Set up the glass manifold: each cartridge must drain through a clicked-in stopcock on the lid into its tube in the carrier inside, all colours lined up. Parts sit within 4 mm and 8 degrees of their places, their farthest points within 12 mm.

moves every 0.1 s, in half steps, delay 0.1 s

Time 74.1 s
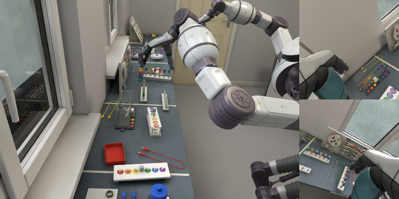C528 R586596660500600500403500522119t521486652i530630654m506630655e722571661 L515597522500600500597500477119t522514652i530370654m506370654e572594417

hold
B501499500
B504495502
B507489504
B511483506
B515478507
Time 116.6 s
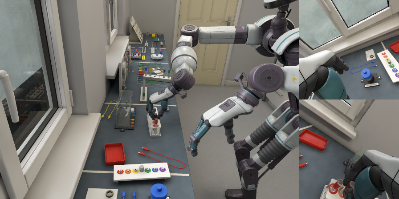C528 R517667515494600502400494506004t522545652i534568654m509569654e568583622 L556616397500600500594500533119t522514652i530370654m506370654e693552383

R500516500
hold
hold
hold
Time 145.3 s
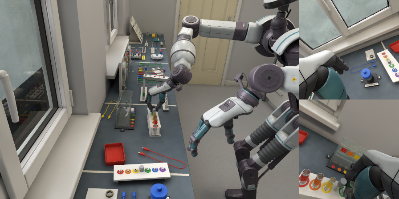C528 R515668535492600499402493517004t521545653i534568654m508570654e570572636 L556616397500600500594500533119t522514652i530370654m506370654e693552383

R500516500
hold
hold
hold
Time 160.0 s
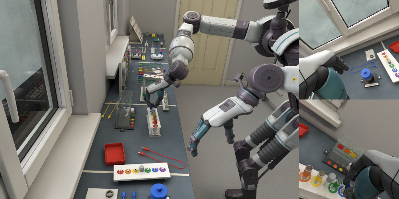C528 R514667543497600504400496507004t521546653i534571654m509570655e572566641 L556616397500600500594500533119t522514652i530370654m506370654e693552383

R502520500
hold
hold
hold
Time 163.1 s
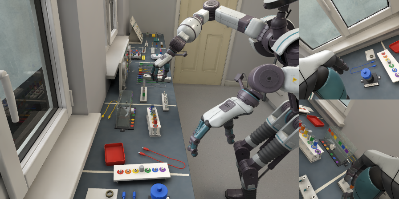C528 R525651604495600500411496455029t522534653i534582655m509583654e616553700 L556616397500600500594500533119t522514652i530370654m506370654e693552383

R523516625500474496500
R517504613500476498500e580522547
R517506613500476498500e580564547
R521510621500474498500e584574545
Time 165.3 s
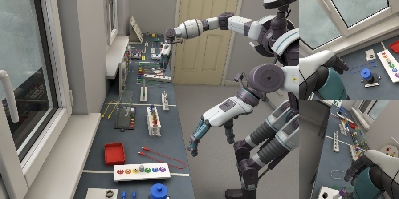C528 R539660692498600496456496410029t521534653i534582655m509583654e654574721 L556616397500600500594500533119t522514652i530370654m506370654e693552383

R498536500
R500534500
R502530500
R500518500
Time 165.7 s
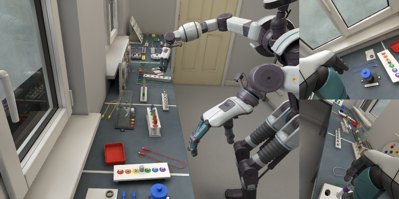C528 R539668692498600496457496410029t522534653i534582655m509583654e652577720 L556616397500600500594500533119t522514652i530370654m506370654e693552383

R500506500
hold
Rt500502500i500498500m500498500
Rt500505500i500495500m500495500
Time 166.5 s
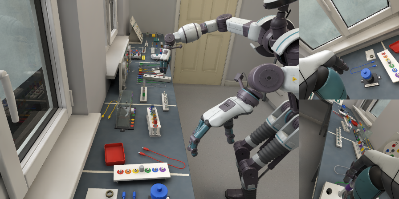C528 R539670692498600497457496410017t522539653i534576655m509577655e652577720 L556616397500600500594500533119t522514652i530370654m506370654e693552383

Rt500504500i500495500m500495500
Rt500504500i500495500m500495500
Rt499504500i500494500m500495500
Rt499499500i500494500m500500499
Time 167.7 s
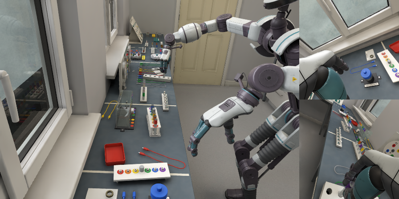C528 R539670692498600497457496410005t522544653i534569655m509570655e652577720 L556616397500600500594500533119t522514652i530370654m506370654e693552383

R500464500
R500448498500504500500e512476504
R500440490500508500500
R493430464500514500500
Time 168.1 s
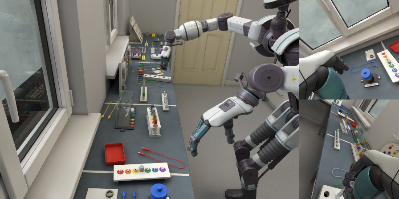C528 R539662691498600497455496411005t522544653i534569655m509570655e653575720 L556616397500600500594500533119t522514652i530370654m506370654e693552383

R492432438500522498500
R485438415500526500500
R484450401500526500500t501511497i499495498m499493497e500480500
R482464393500526500500t501512497e488476496
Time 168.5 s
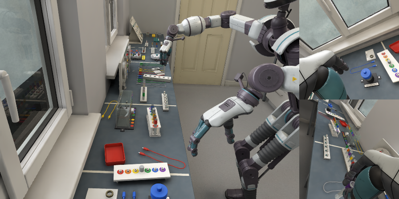C528 R537648677498600497441496419005t522544653i534569655m509570655e657571721 L556616397500600500594500533119t522514652i530370654m506370654e693552383

R480472391500526502500t501512496e478476493
R480482389500524502500e468474489
R482490389498524500500i498495498
R482496389498526500500
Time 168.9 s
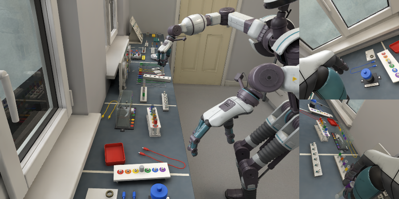C528 R532643654497600498428497431004t522545653i534568654m509570655e652565720 L556616397500600500594500533119t522514652i530370654m506370654e693552383

R479494387500526502500e439470474
R479494387500524502500e431468469
R479492387500524502500e429470465
R481496387500526500500e422476459
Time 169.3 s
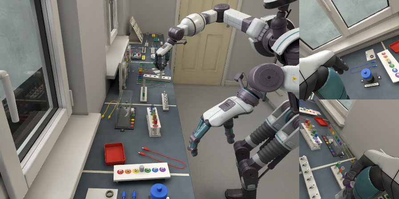C528 R528642630497600498417496445004t522545653i533569654m509570655e640559715 L556616397500600500594500533119t522514652i530370654m506370654e693552383

R477490387500526502500e418480453
R481500387500526502500e414490447
R479496387500526502500e412498441
R477490387498526502500e411494433
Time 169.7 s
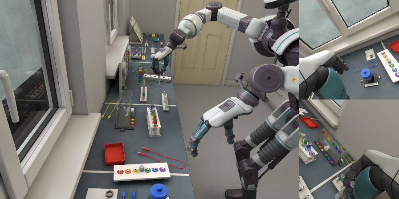C528 R524641606496600499408496461004t522545653i533569654m509570655e622555705 L556616397500600500594500533119t522514652i530370654m506370654e693552383

R479494387500526502500e409498426
R479492387500524502500e408494414
R481494387500524500500e410494406
R481494387500526500500e416492403
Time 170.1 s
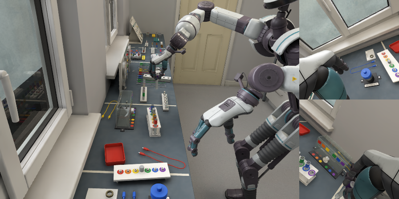C528 R519639583496600500402496479004t522545653i533569654m509570655e603554689 L556616397500600500594500533119t522514652i530370654m506370654e693552383

R482494389500524502500e420500395
R482494397500524502500e430498397
R484496409500522502500e442498406
R489504428500520502500e455502420
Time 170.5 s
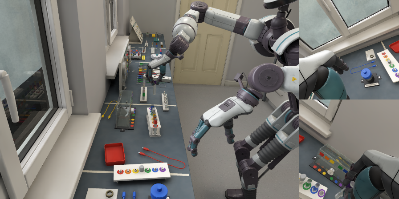C528 R515638560496600500400496497004t522545653i533569654m509570655e586553668 L556616397500600500594500533119t522514652i530370654m506370654e693552383

R492512446500516502500t500511497m500493497
R495516472500510502500
R500520492t500510497
R500514504t500509497i500496499m499494497
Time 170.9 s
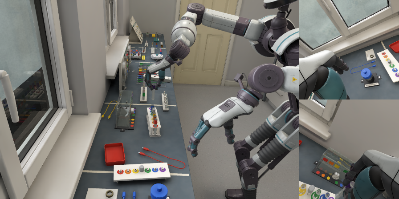C528 R514641550495600501400495507005t522544653i533568654m509570655e578555654 L556616397500600500594500533119t522514652i530370654m506370654e693552383

R500506502i500497499
Rt499508498m500495498
hold
hold
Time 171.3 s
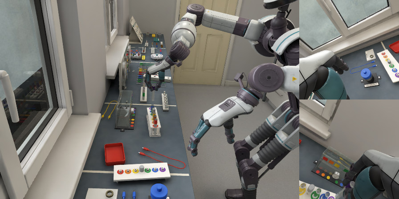C528 R514642551495600500400495507005t522544653i534568654m509570655e578556654 L556616397500600500594500533119t522514652i530370654m506370654e693552383

hold
R496514502502500498500t500509497m499494497
R494530502504500498500
R496542500504500500500e491516486
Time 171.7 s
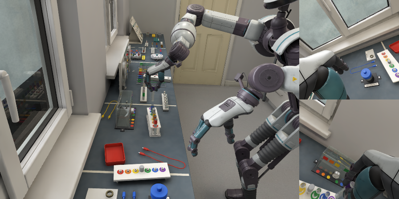C528 R513644551496600501400496507005t522544653i534568654m509570655e578556654 L556616397500600500594500533119t522514652i530370654m506370654e693552383

R498544500e494516490
R500540500t500510497i499496499
R500532500
R500522500m500494497
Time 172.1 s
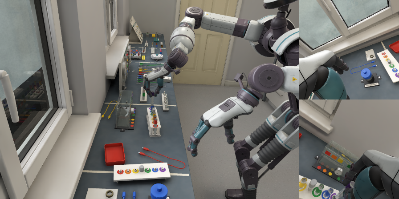C528 R513652551496600503400496506005t522544653i534568654m509570654e577560652 L556616397500600500594500533119t522514652i530370654m506370654e693552383

R500516502t500511497
R500514500
R500514500m500493497
R500516500i499495498
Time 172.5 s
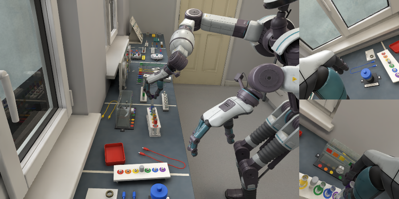C528 R513656551496600503400496507004t522545653i534568655m509570654e576563652 L556616397500600500594500533119t522514652i530370654m506370654e693552383

R500516500t500512496
R500510500
hold
hold
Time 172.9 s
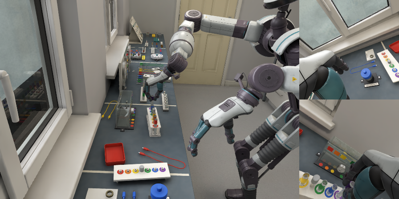C528 R513658551496600503400496507004t522545653i534568654m509570655e576565652 L556616397500600500594500533119t522514652i530370654m506370654e693552383

R500512500e498500496
R500526500
R500538500
R500540500
R502536500
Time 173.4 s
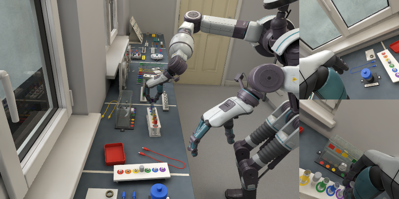C528 R513663551496600503400496506004t522545653i534568654m509570655e575568651 L556616397500600500594500533119t522514652i530370654m506370654e693552383

R500524500
R500518500e498504494
R500516500
R500508500
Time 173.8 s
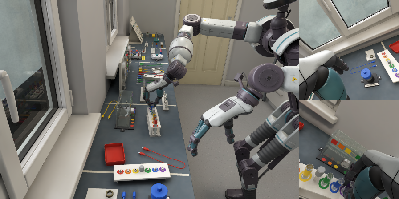C528 R513669551496600503400496507004t522545653i534568654m509570655e575571650 L556616397500600500594500533119t522514652i530370654m506370654e693552383

Rt501512497
hold
R500502500
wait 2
Rt501506498i499498499m499496498
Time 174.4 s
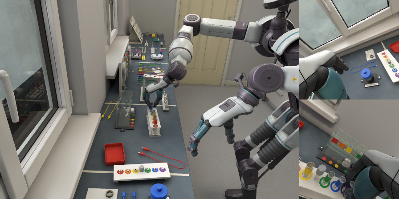C528 R513670551496600503400496507004t522545653i534568654m509570655e575572650 L556616397500600500594500533119t522514652i530370654m506370654e693552383

Rt500500499i500499500m500499500
Rt500499500i500501500m500501500
hold
Rt500499500i500501500m500501500
Ri500502500m500501500
Rt500495500i500506500m500506500
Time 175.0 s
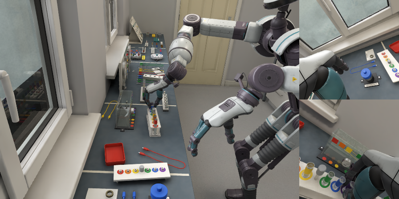C528 R513670551496600503400496507008t522542653i534569654m509572655e575572650 L556616397500600500594500533119t522514652i530370654m506370654e693552383

Rt500492500i500512500m500510500
Rt500495500i499509500m500508500
Ri499504500m500503500
hold
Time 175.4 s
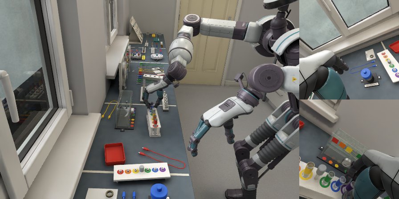C528 R513670551496600503400496507024t521536653i534579654m509580655e575572650 L556616397500600500594500533119t522514652i530370654m506370654e693552383

Rm500499500
R500490500
R500472500
R500452500500494500500
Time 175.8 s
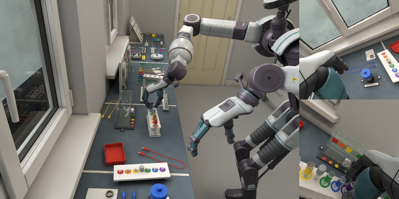C528 R513670551496600503400496507024t522536653i533580654m509580655e575571650 L556616397500600500594500533119t522514652i530370654m506370654e693552383

R500440498500486498500e511458520
R502428490500472496500e513446522
R501414476500454496500e517438525
R504416456500444494500e515442517
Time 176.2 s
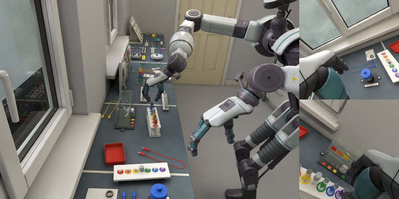C528 R513657550496600502400496496024t522536653i533580654m509580655e577563653 L556616397500600500594500533119t522514652i530370654m506370654e693552383

R503420436498440494500e506450496
R505440428498444494500e499462484
R505456434498450496500e495472476
R502464446498460496500
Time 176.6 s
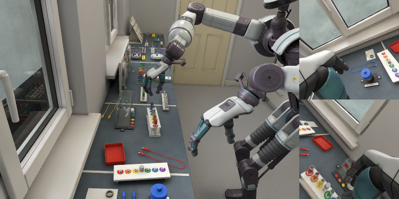C528 R514642538499600501410499456024t522536653i533579654m509580655e578553653 L556616397500600500594500533119t522514652i530370654m506370654e693552383

R502478458498468496500
R501492472498478498500
R502508488500488498500
R502512498500494500500
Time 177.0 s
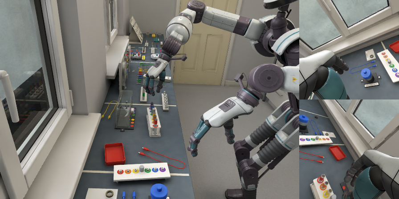C528 R515636529500600501423500436024t522536653i533579654m509580655e577550649 L556616397500600500594500533119t522514652i530370654m506370654e693552383

hold
R500502500
hold
hold
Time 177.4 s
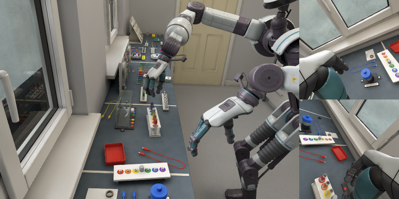C528 R515638529500600501425500434024t522536653i533579654m509580655e576552649 L556616397500600500594500533119t522514652i530370654m506370654e693552383

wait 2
Rt500495501i500508502m499496497
Rt499480503i497524504m498482482
Rt500465502i495538502m498475461
Rt501462499i492537497m500484453
Rt501470495i493525494m501494460
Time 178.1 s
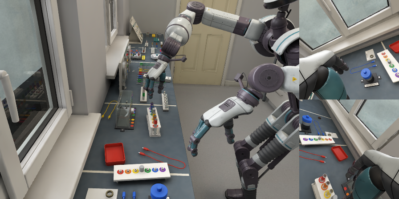C528 R515638529500600501425500434046t521516656i531605659m507561633e576552649 L556616397500600500594500533119t522514652i530370654m506370654e693552383

Ri493511496m501500480
Ri496505498m501499491
hold
hold
